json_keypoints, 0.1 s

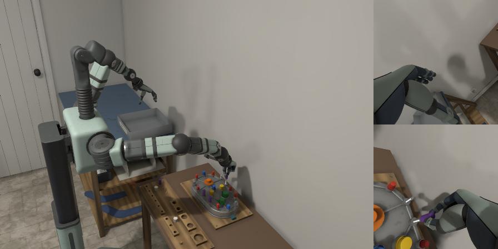R 678 -224 122, -1 0 -100, 94 34 -1, 3, tips 13 27 105, 13 48 106, 6 37 54, -9 35 48. L 462 332 347, 0 0 -100, -100 0 0, 81, tips 13 10 103, 18 -89 104, 3 -89 105, -11 -90 102. Base. Camera -140 -1276 1108, 42 78 -47, 89 -46 3
{"right": {"points": [679.4, -224.4, 242.2, 667.7, -228.0, 122.3, 689.1, -220.3, 122.1], "thumb": [13.1, 27.2, 104.7], "index": [13.3, 48.2, 105.6], "middle": [5.6, 37.1, 53.8], "ring": [-8.6, 34.6, 48.5]}, "left": {"points": [462.5, 332.5, 466.6, 412.0, 332.5, 346.7, 512.6, 332.5, 346.5], "thumb": [12.6, 10.3, 103.3], "index": [17.8, -89.0, 104.3], "middle": [3.4, -89.5, 105.3], "ring": [-10.6, -90.1, 102.1]}, "base": [0.0, 0.0, 0.000]}

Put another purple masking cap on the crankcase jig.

{"right": {"points": [679.4, -226.2, 239.2, 668.4, -228.3, 119.3, 687.5, -221.4, 119.1], "thumb": [13.7, 35.8, 102.4], "index": [14.5, 39.4, 102.7], "middle": [5.6, 37.1, 53.6], "ring": [-8.6, 34.1, 49.2]}, "left": {"points": [462.6, 332.6, 466.5, 412.2, 332.5, 346.6, 512.8, 332.5, 346.5]}, "base": [-0.1, 0.0, 0.000]}
